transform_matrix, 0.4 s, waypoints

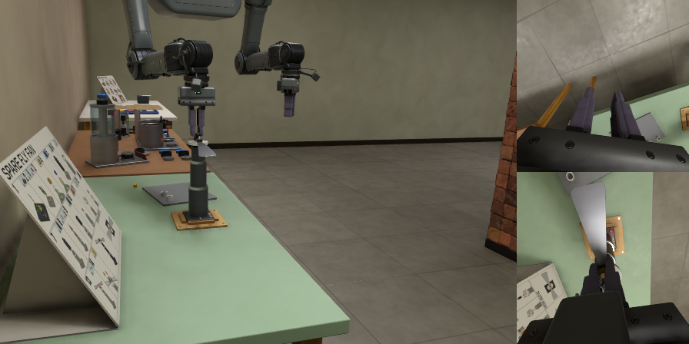R 473 -173 253, 0 0 -100, 17 99 0, 11. L 264 256 274, 0 0 -100, 74 -67 0, 27. Base. Camera 1653 -607 438, -86 46 -23, 47 88 3
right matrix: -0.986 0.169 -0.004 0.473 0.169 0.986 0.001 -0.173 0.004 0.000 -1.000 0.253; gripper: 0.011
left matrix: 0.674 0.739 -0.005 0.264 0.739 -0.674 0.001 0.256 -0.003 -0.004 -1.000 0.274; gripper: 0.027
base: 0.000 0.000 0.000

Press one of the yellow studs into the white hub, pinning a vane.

right matrix: -0.986 0.168 -0.019 0.467 0.168 0.986 -0.002 -0.173 0.018 -0.005 -1.000 0.233; gripper: 0.000
left matrix: 0.674 0.739 -0.005 0.264 0.739 -0.674 0.002 0.257 -0.002 -0.005 -1.000 0.274
